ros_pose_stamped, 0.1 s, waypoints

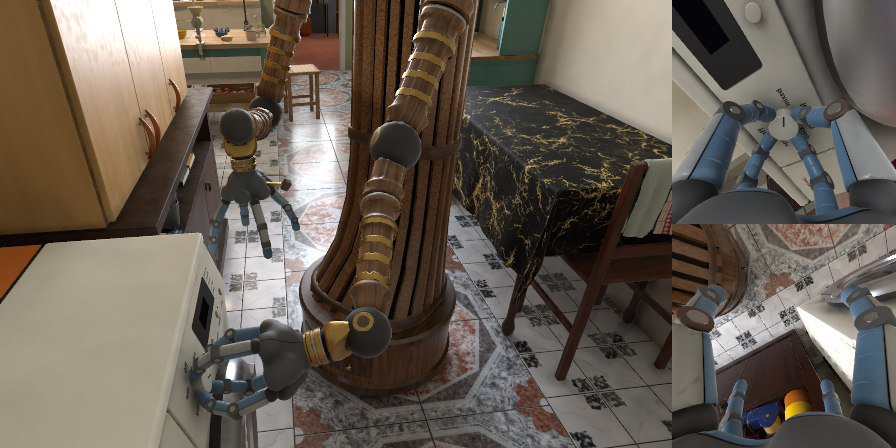R 519 -59 746, 5 13 -99, 88 -47 -2, 195, tips 0 -110 179, 109 0 179, 0 109 179, -109 0 179. L 898 220 757, 68 -68 -26, -37 -1 -93, 36, tips 0 28 177, 28 -1 177, 0 -28 177, -28 0 177. Camera 1174 709 1373, -68 -52 -52, -61 79 0
right_pose: {position: {x: 0.5189, y: -0.0594, z: 0.7456}, orientation: {x: -0.855, y: -0.515, z: -0.055, w: 0.043}}
right_gripper: {position: 0.1954}
right_thumb: {thumb_x: 0.0000, thumb_y: -0.1096, thumb_z: 0.1789}
right_index: {index_x: 0.1094, index_y: 0.0000, index_z: 0.1790}
right_middle: {middle_x: 0.0000, middle_y: 0.1094, middle_z: 0.1790}
right_ring: {ring_x: -0.1094, ring_y: 0.0000, ring_z: 0.1790}
left_pose: {position: {x: 0.8982, y: 0.2197, z: 0.7566}, orientation: {x: -0.399, y: 0.687, z: -0.587, w: 0.155}}
left_gripper: {position: 0.0363}
left_thumb: {thumb_x: 0.0000, thumb_y: 0.0277, thumb_z: 0.1774}
left_index: {index_x: 0.0284, index_y: -0.0007, index_z: 0.1774}
left_middle: {middle_x: -0.0001, middle_y: -0.0282, middle_z: 0.1771}
left_ring: {ring_x: -0.0277, ring_y: -0.0003, ring_z: 0.1768}

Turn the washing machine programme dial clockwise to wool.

right_pose: {position: {x: 0.5188, y: -0.0591, z: 0.7455}, orientation: {x: -0.854, y: -0.515, z: -0.055, w: 0.043}}
left_pose: {position: {x: 0.8967, y: 0.2218, z: 0.7563}, orientation: {x: -0.316, y: 0.729, z: -0.564, w: 0.225}}
left_gripper: {position: 0.0218}
left_thumb: {thumb_x: 0.0000, thumb_y: 0.0011, thumb_z: 0.1606}
left_index: {index_x: -0.0094, index_y: 0.0006, index_z: 0.1515}
left_middle: {middle_x: 0.0001, middle_y: 0.0090, middle_z: 0.1521}
left_ring: {ring_x: 0.0083, ring_y: -0.0001, ring_z: 0.1529}
